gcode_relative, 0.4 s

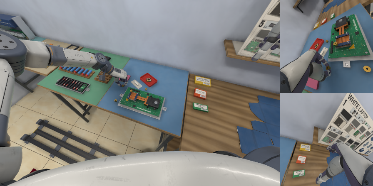R 410 -450 367, 0 0 -100, 62 -79 0, 96, tips 15 -12 123, 21 106 124, 4 106 125, -13 107 122, -28 104 102. L 589 70 31, 0 0 -100, -8 100 0, 3, tips 16 -33 124, 16 -59 125, 6 -43 68, -10 -40 60, -21 -39 55. Base. Head -5 54. Camera 123 -7 564, 59 -5 -81, -9 -100 0

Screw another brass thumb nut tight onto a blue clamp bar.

T2 G91 G1 X-0.6 Y0.1 Z6.5 A0.0 B0.0 C0.0 S0.0
T2 M100 (middle) 0.0 -0.1 -2.9
T2 M100 (ring) 0.1 -0.8 -1.7
T2 M100 (little) -0.9 -1.1 -2.8
